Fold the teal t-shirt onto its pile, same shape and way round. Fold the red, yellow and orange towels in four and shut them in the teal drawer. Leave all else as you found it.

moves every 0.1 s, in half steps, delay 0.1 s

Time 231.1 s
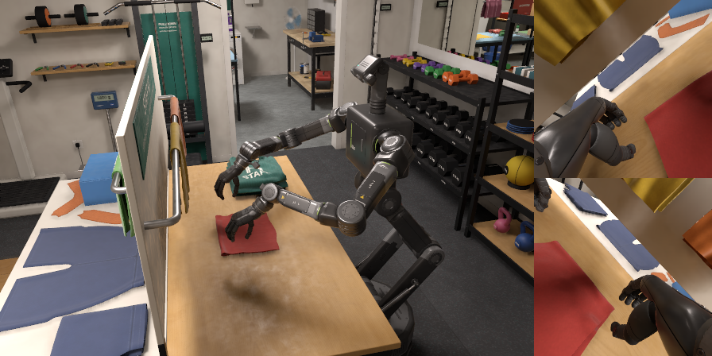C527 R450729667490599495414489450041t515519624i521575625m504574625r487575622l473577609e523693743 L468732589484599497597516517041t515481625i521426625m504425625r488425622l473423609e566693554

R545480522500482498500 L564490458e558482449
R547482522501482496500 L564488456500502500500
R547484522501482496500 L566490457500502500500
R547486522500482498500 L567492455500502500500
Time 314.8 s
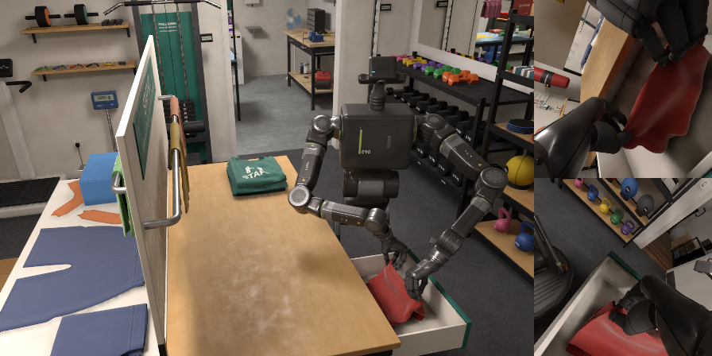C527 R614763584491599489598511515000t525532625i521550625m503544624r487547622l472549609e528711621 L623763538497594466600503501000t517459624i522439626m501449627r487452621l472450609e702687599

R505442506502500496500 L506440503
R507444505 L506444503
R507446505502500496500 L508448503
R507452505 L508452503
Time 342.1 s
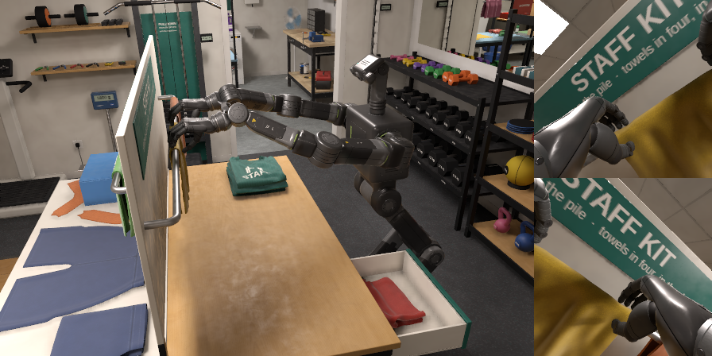C527 R414631625440579488423439483031t515524624i521569626m504570625r487569621l473572609e520633683 L424631574440579488577561517029t515477624i521433626m504432625r488431621l472431609e544637573

Rt500504500i500494500m500495500r500495500l500495500 Lt500496500i500508499m500505500r500505500l500505500
R505500505t500505500i500493499m500495500r500495500l500495500 Lt500496500i500509499m500506500r500505500l500505500
Rt500505500i500497499m500494500r500495500l500495500 Lt500496500i500504499m500506500r500505500l500505500
Rt500504500m500494500r500494500l500495500 Lt500495500m500507499r500505500l500505500
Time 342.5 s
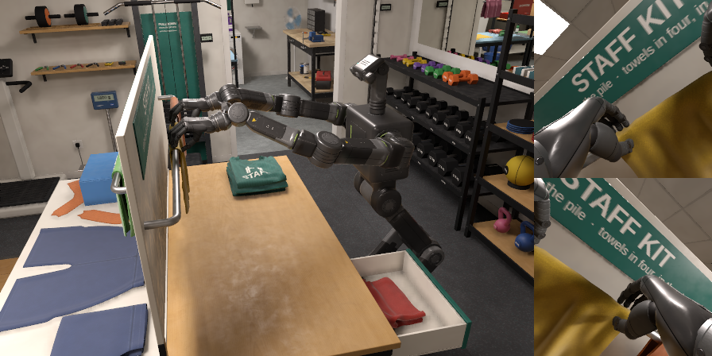C527 R414631625440579487423438483024t515529624i521567626m504567626r487564622l472566609e519633685 L424631574440579488577562517021t515472624i521437627m504436626r488438622l472437609e544637573

Rt500504500m500493499r500494500l500495500 Lm500507499r500505500l500505500
Rt500504500m500498499r501493499l500495500 Lt500495500m500503498r500505500l500505500
Rt500505500r501492499l500495500 Lt500495500r500505500l501505500
Rt500505500r501497499l500494500 Lt500495500r500506500l501505500
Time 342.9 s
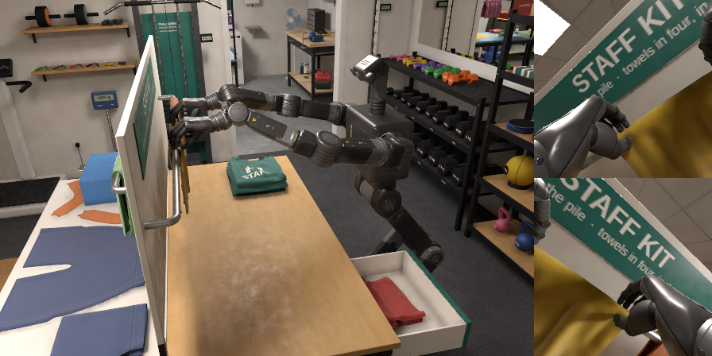C527 R414630625439579487423438483017t515534625i521565626m504566627r487561623l472559609e520633684 L424630574439578487577562516015t515468625i521438626m504438627r488442622l472443609e544637573

Rt500505500l500494500 Lt500494499m500502499r500507499l500505500
Rt500506500l500494500 Lt500493499r500505499l500505500
Rt499506499l501495500 Lt500493499m500501499r500502499
Rt499508499 Lm500501500
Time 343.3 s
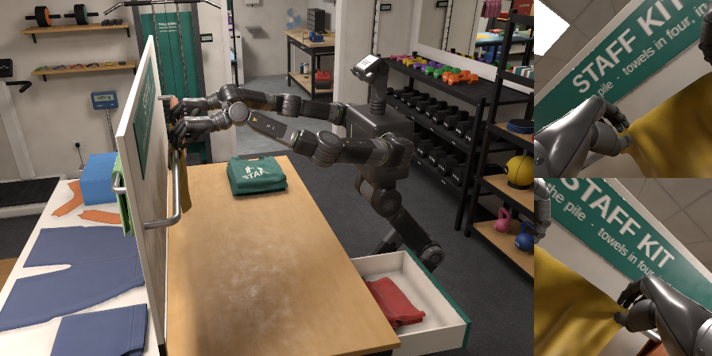C527 R414630625439579488423438483014t516537625i521565626m504566626r487561623l472552609e520633684 L424630574439578487577562516011t515464625i521438626m504438625r487446623l472449609e544637573

Rt499508499 L500506502t501494500
Rt500505499i500498500m500497499r500498498l499504500 Lt501496499i499504499r501500499l500495500
Rt500509497i500496499m500495499r500497498l500511500 Lt501491497i499507498m500503499r501501499l500493500
Rt501513495i500493498m500494498r500496498 Lt502487495i499510497m500505498r501502499l500494500
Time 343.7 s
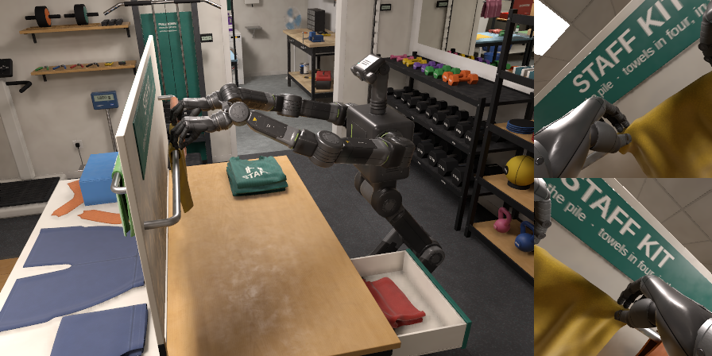C527 R415630625439579488423438483012t515539626i521565626m504566626r488561623l473550609e520633684 L424630574439579487577562516009t514462625i521438626m504438626r487445623l472450609e544637573

Rt501515494i499493498r500498499 Lt502486495r500503499
hold
Rm500494498
Ri500495499
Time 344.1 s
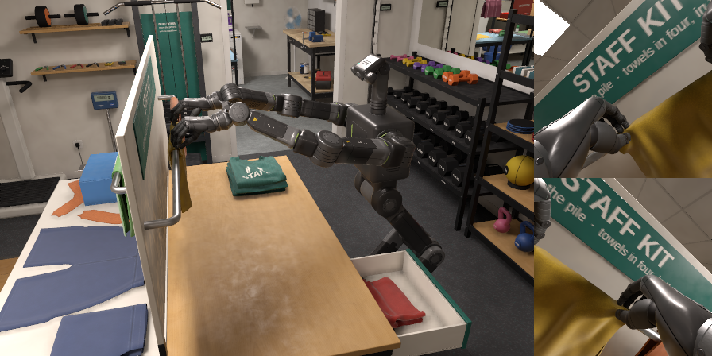C527 R415630625440579488423438483007t515543624i521562625m504566626r487559621l473560609e520633684 L425630574439579487577562516006t514460624i521440626m504440625r487446622l472444609e544637573

hold
hold
hold
hold
